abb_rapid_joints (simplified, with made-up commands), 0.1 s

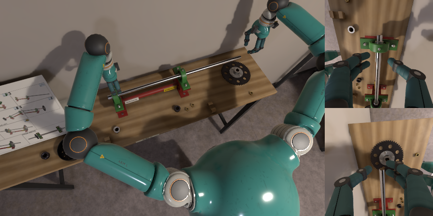R joints 143 83 -96 77 -69 101 25, 562 -367 160, 1 2 -100, -100 1 -1, 31, tips 0 -24 145, 12 24 146, -12 23 146. L joints 139 80 -84 81 -71 106 33, 552 321 181, 0 0 -100, 100 0 0, 40, tips 0 29 145, 12 -28 147, -12 -28 147. Torso joints 332. Base. Camera 101 279 841, 39 -16 -91, -35 -94 1
T_ROB_R: MoveAbsJ [143.2,82.8,-96.1,77.1,-69.0,100.8,24.7], v10, fine, tool0;
T_ROB_R: g_MoveTo 31.0;
T_ROB_R: Set_thumb [0.0,-24.4,145.0];
T_ROB_R: Set_index [11.5,24.0,146.4];
T_ROB_R: Set_middle [-11.5,23.5,146.2];
T_ROB_L: MoveAbsJ [139.2,79.8,-84.2,80.6,-70.7,106.3,33.1], v10, fine, tool0;
T_ROB_L: g_MoveTo 39.7;
T_ROB_L: Set_thumb [0.0,28.9,145.2];
T_ROB_L: Set_index [11.5,-27.8,146.6];
T_ROB_L: Set_middle [-11.5,-28.1,146.8];
Set_torso [331.7];
Set_base [0.0,0.0,0.0];

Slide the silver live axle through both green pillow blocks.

T_ROB_R: MoveAbsJ [140.5,82.3,-96.3,77.4,-69.5,97.8,24.6], v150, fine, tool0;
T_ROB_R: g_MoveTo 31.3;
T_ROB_R: Set_thumb [0.0,-24.3,145.1];
T_ROB_R: Set_index [11.5,23.6,146.4];
T_ROB_R: Set_middle [-11.5,23.6,146.1];
T_ROB_L: MoveAbsJ [139.2,79.8,-84.2,80.5,-70.7,106.3,33.1], v10, fine, tool0;
T_ROB_L: g_MoveTo 39.9;
T_ROB_L: Set_thumb [0.0,29.0,145.2];
T_ROB_L: Set_index [11.5,-27.9,146.5];
T_ROB_L: Set_middle [-11.5,-28.2,146.7];
Set_base [0.0,-0.1,0.0];
